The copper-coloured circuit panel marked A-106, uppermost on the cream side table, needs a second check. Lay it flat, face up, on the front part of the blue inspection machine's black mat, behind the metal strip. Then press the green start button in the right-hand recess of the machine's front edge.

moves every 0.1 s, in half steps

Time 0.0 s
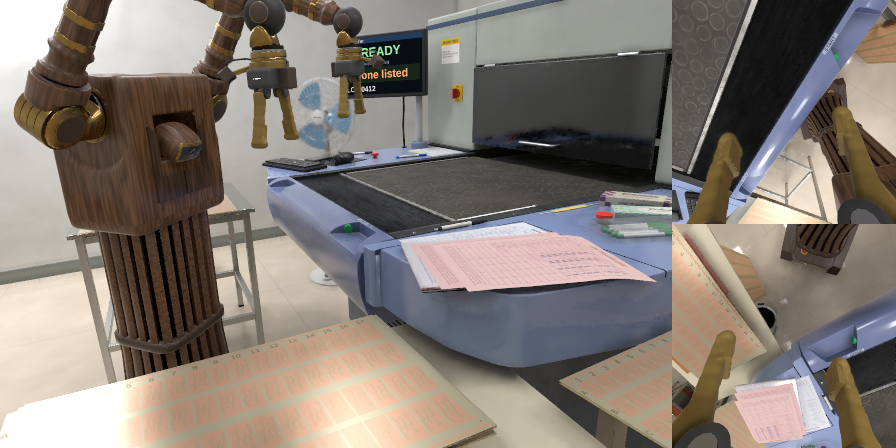C517 R470524468500600500540500592100e396440482 L509520557500600500460500408100e438438585

R496500501 L495500503
R489504493499494496500
R480514481498488491496
R467528466495478485500 L496498501
R455538453495470478500
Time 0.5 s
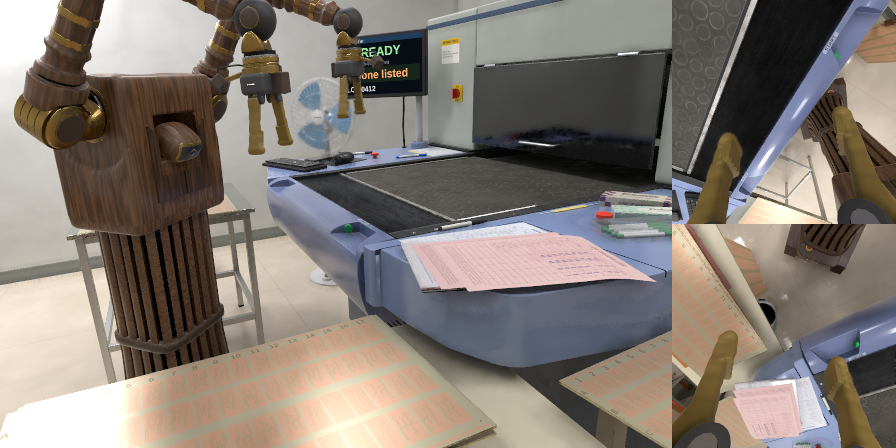C517 R468527465505600499534500594096e394439480 L509520557500600500460500408100e438438585

R447548443491464475500
R444554438490460473495
R441560436485460474500
R439562435481460475497
R437566435479460477500
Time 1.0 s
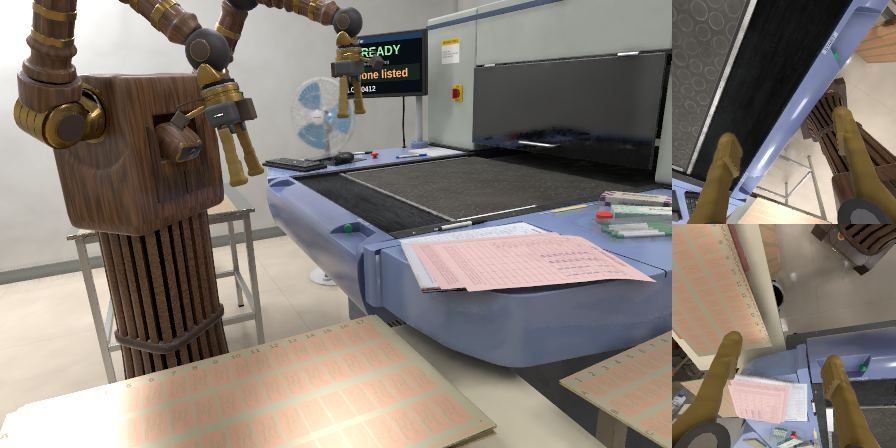C517 R459537454521598495511503599088e384436471 L509520557500600500460500408100e438438585

R437568435474460478497
R437574435471460481500
R435576434469462485500
R435580434468464489500
R435582432465464490495
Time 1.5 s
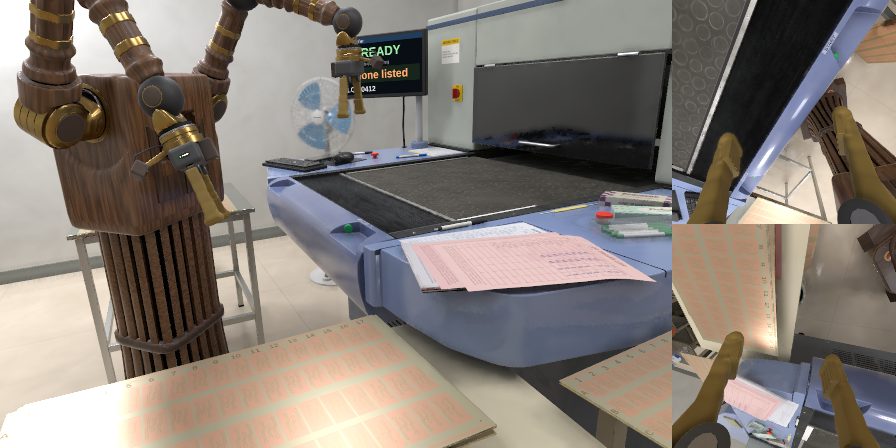C517 R446553440536592483484523596082e383437467 L509520557500600500460500408100e438438585

R435584432464464494500
R435586432462464496500
R437588433462466498500
R437590433461466500495
R439592435461468502500
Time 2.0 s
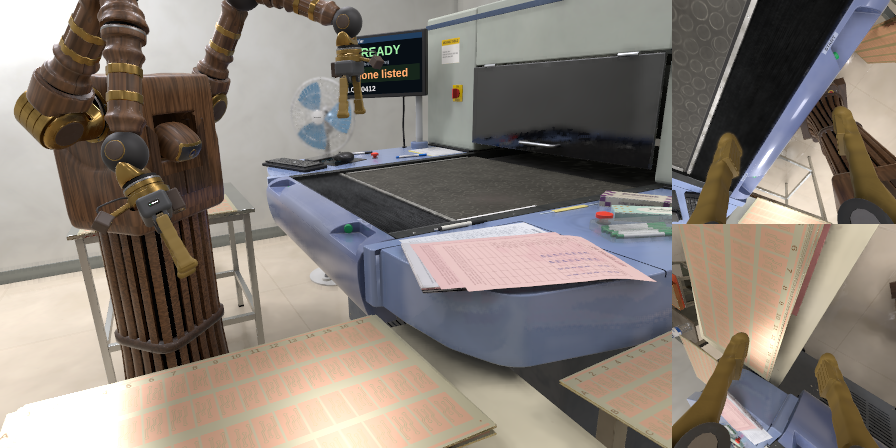C517 R434570426543586471464546581075e404450471 L509520557500600500460500408100e438438585

R441592436459468501500
R444590440458470503500
R447586443458470503497
R452576450462472504500
R458566458467476503500
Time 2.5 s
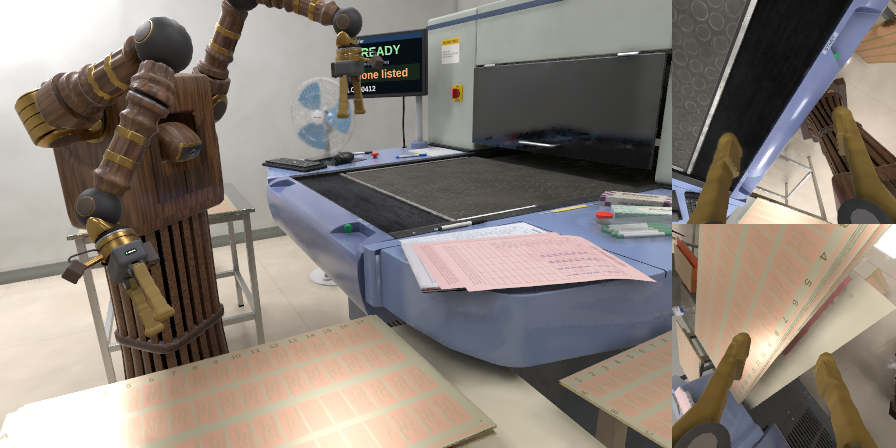C517 R424587415548578459448563558072e422478467 L509520557500600500460500408100e438438585

R468546470475484503500
hold
R489512493494496501500
hold
hold
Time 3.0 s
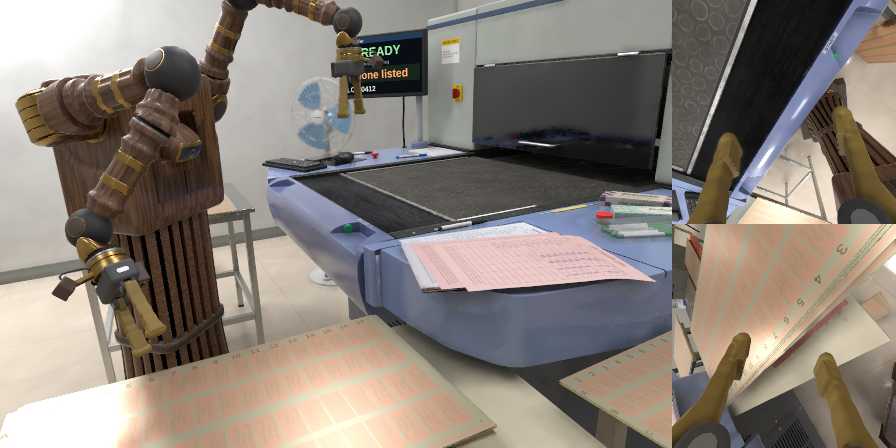C517 R421592412550574456445567550072e425489465 L509520557500600500460500408100e438438585

hold
hold
R498498502
hold
R496498501
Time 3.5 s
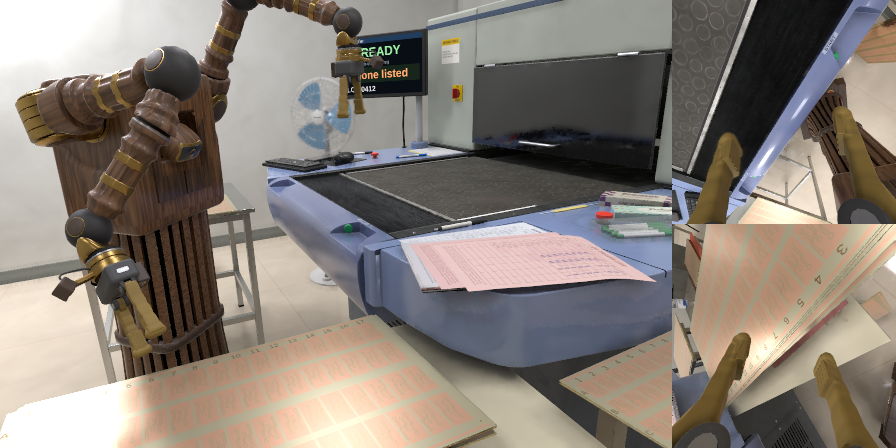C517 R421592412550574456445567550072e425489465 L509520557500600500460500408100e438438585

hold
hold
R508516493505500505500
R520536484510500510500
R533552472512500513500
